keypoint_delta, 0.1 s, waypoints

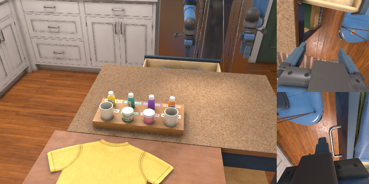R 327 782 1581, 0 100 0, -16 0 -99, 0. L 622 670 1372, -2 99 -14, 15 14 98, 92. Base. Camera 1541, 0 57 82, 100 1 0

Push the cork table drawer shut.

R500520500501500504499500495 L500500500500500500500500500 B500501500
